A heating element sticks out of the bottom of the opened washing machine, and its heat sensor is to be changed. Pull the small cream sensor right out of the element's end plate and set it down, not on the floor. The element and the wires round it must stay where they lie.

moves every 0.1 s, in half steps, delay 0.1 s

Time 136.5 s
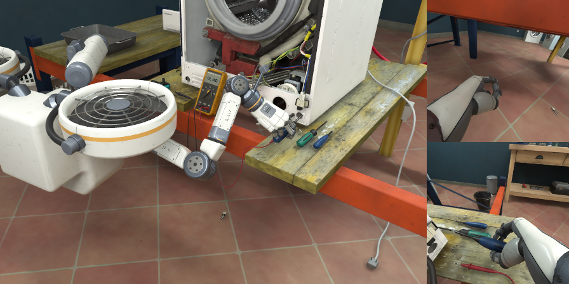C533 R559661513539585536568500426024t514528624i524567625m506567625r490543556l478542550e493671481 L411751603572569491480509402000t533422594i528390622m506460564r490462559l478462555e306703579

R524516532492500507500
R526520536492500510500
R524522532492500510500
R520522525494500506500
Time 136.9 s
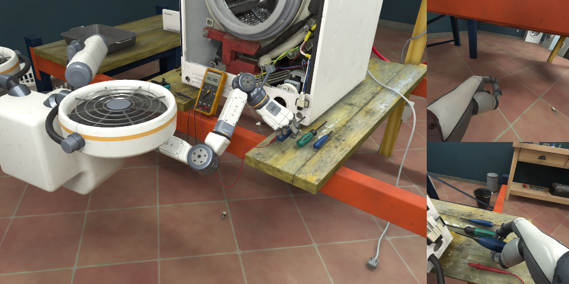C533 R564665519534589531568500426024t514528624i524567625m506567625r490543556l478542550e496666484 L411751603572569491480509402000t533422594i528390622m506460564r490462559l478462555e306703579

R511522514498500504500t503519495
R506516510
R505514509
R505512509t506519495
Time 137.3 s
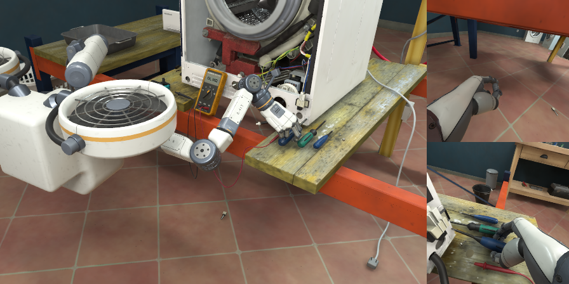C533 R566670522530591528567501426024t513528624i523567625m506567625r490543556l478542550e497665485 L411751603572569491480509402000t533422594i528390622m506460564r490462559l478462555e306703579

R505516509
R505516504i499489497
hold
hold
